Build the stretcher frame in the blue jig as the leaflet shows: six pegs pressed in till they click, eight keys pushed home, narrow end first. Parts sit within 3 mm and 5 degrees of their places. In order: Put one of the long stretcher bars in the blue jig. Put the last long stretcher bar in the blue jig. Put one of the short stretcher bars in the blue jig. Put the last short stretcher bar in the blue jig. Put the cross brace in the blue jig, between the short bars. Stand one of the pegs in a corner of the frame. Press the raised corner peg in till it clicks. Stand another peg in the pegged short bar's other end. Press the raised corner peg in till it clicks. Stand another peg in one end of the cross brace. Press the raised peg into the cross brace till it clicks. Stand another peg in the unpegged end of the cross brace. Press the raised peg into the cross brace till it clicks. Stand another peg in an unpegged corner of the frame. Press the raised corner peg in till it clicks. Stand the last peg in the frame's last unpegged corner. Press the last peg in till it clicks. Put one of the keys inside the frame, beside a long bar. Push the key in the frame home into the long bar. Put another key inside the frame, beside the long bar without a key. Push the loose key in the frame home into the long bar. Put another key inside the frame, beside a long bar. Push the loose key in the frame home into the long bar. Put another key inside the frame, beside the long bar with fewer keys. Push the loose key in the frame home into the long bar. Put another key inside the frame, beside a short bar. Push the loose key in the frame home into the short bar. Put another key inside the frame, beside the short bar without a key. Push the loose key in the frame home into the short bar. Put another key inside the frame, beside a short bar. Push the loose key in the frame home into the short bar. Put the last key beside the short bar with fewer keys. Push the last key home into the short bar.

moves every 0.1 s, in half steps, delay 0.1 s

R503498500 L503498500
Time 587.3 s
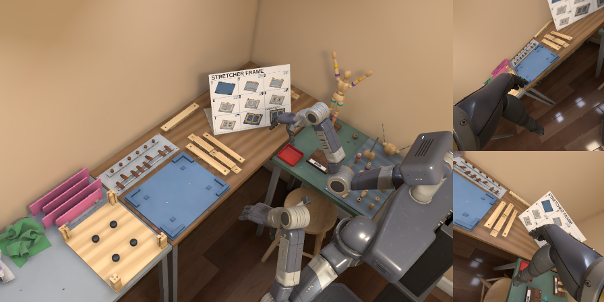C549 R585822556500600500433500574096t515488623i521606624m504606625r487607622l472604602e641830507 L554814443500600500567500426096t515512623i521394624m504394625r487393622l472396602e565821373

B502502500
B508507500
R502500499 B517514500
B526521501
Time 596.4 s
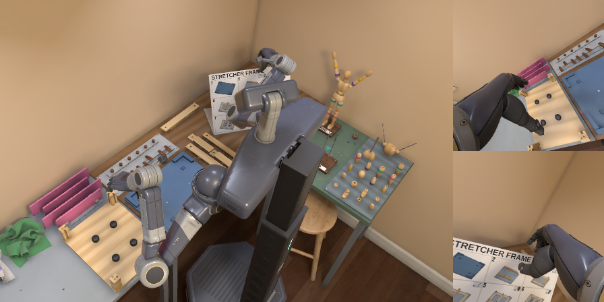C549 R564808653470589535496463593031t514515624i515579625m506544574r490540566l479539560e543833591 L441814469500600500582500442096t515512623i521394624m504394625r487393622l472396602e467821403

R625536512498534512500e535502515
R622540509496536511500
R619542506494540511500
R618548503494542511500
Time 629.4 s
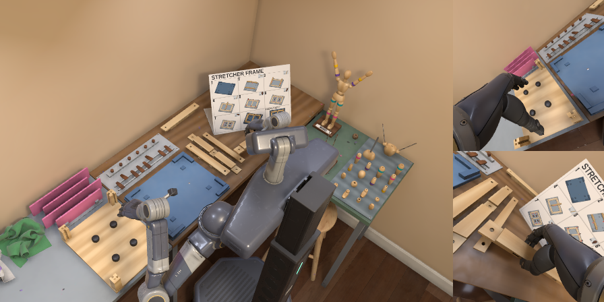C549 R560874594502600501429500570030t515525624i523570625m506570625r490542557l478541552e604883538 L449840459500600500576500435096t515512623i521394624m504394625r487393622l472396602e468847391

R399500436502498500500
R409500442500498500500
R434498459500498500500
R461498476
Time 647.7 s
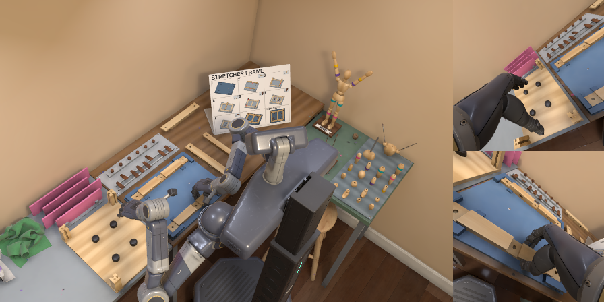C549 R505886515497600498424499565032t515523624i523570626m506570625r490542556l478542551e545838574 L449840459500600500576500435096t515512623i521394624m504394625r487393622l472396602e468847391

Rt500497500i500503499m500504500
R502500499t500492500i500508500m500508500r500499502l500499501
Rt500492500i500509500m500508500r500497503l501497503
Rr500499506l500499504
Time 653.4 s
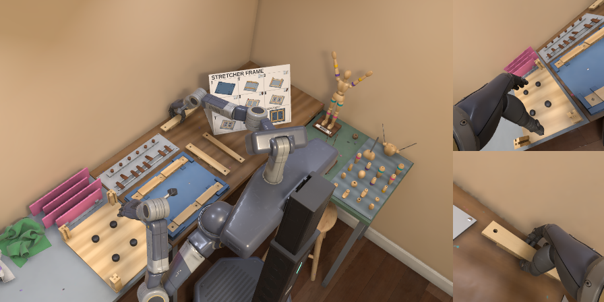C549 R472890639500600500423500563034t516524624i523574625m506573625r490541564l478539558e561830585 L449840459500600500576500435096t515512623i521394624m504394625r487393622l472396602e468847391

Rt499496501i500498501m500501501
R502500499t500499501m500501501
Ri500496500
Rt500499500i500494500m500501500
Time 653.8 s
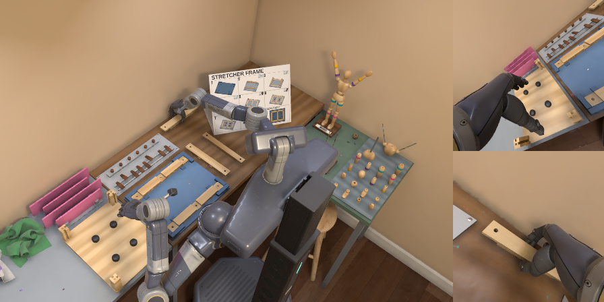C549 R472890639500600500423500563040t515519625i523573626m507576626r490540566l478539560e561830585 L449840459500600500576500435096t515512623i521394624m504394625r487393622l472396602e468847391

Ri500494500
Ri500495500
Ri500494500
Ri500494500
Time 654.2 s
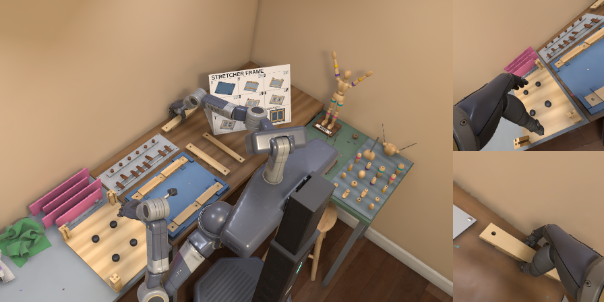C549 R472890639500600500423500563039t515518624i523567626m507576625r490540566l478539560e561830585 L449840459500600500576500435096t515512623i521394624m504394625r487393622l472396602e468847391

Rt500507499i500497499m500497499
R502492499t501517497i499494498m500492498r500500497l501500498
R502484499t502526494i499491496m499489497
R502472499t503524494i498487495m499491497r500500497l501500497
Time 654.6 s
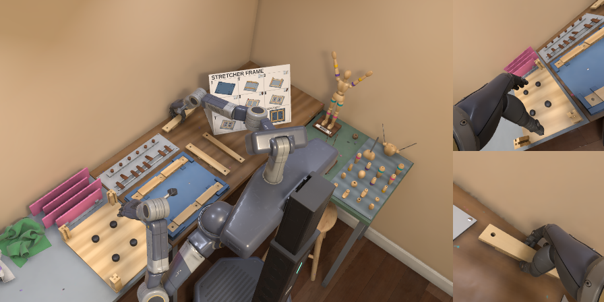C549 R472889639500600500423500563033t514521624i524567626m506571624r490540565l479539559e561830585 L449840459500600500576500435096t515512623i521394624m504394625r487393622l472396602e468847391

R501464494t504523494i498482495m500491498r500500497e500476506
R499450471500496500500r500500497l501500498
R498442444498488500500m500492498r500500497l500500498
R496460410497472497500r500500497l500500498
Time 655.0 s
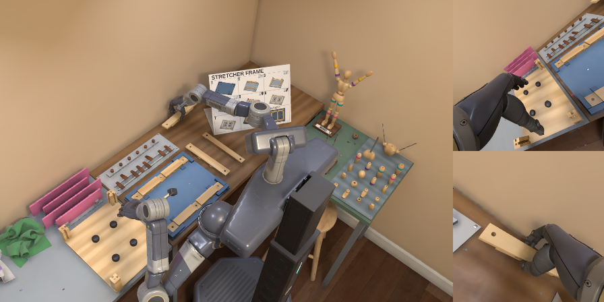C549 R472880635500600500421500561030t514522624i525566626m507569624r490540561l479539556e564825587 L449840459500600500576500435096t515512623i521394624m504394625r487393622l472396602e469847391

R493484387497458495500
R492498376495450495500r500501497l500501498e518506502
R492500374495448495500e506502501
R492498374495450495500
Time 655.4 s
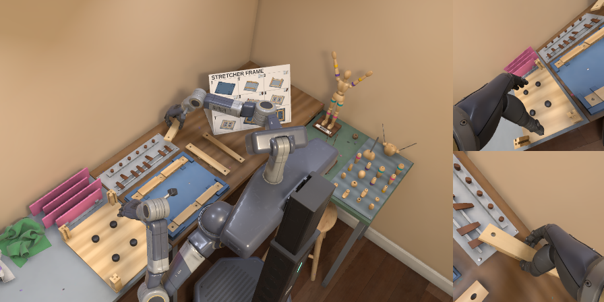C549 R470877610504600498406504533030t514522624i525566626m507569624r490540558l479540553e570824589 L449840459500600500576500435096t515512623i521394624m504394625r487393622l472396602e469847391

R490498374498450493500t504524494r500501499l500501498
R490498374498448493500
R492500374498448493500e469506490
R492500374498450493500t505524494r499501499l500501499e462500488
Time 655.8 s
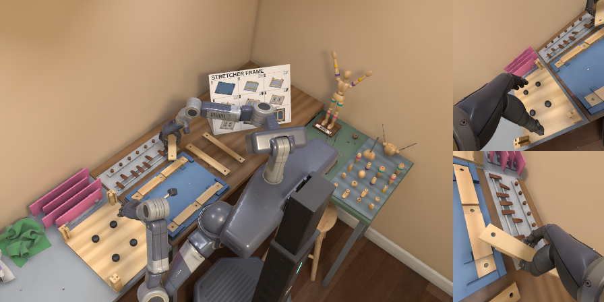C549 R468877583510600499401510495030t514522624i525566626m507569624r490541557l478541551e567826588 L449840459500600500576500435096t515512623i521394624m504394625r487393622l472396602e468847391

R492498376500450494500e454500485
R492498376500450494500e449500481
R492498374501450494500e442500475
R492498374501450494500e439498470
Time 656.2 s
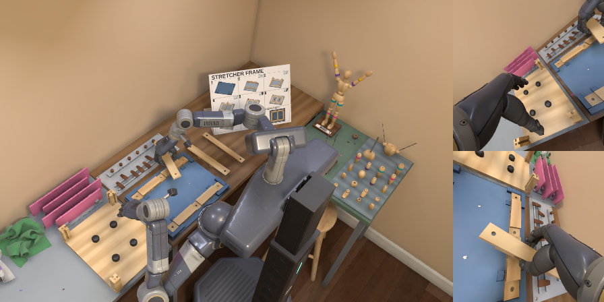C549 R466877555514599504411515458031t515522624i525566626m507569624r490542556l478542551e558826585 L449840459500600500576500435096t515512623i521394624m504394625r487393622l472396602e468847391

R492498374501450496500e433498463
R494500377503454497500e431500456
R494498377503462497500e430498450
R494498377500478498500e436496449
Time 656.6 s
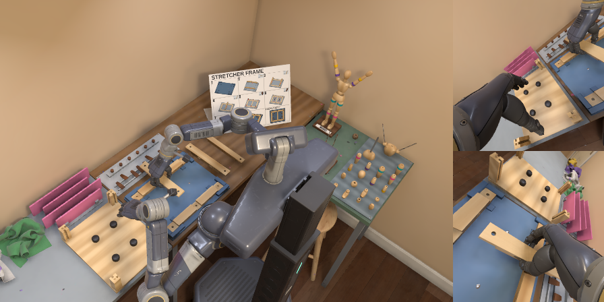C549 R464877527515598512432519429031t515522624i525566626m507569624r490542556l478542550e543825577 L449840459500600500576500435096t515512623i521394624m504394625r487393622l472396602e469847391

R495498379e446496452
R495502387e450496451
R496504402500500500500e458498453
R498514440i496482494m500494498r500501500e473504467
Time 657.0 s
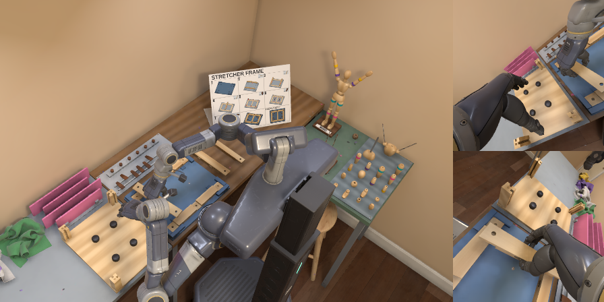C549 R462877501515598513437520425030t515522624i525566626m507569624r490542556l478542550e531824566 L449840459500600500576500435096t515512623i521394624m504394625r487393622l472396602e468847391

R500522475
R503516495
R504506501
hold
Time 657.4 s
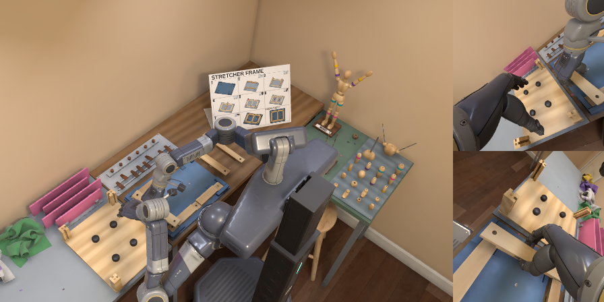C549 R462881496515598513437520425031t515522624i523567626m507568624r490543556l478542550e527825561 L449840459500600500576500435096t515512623i521394624m504394625r487393622l472396602e468847391

hold
hold
hold
R503498503
hold
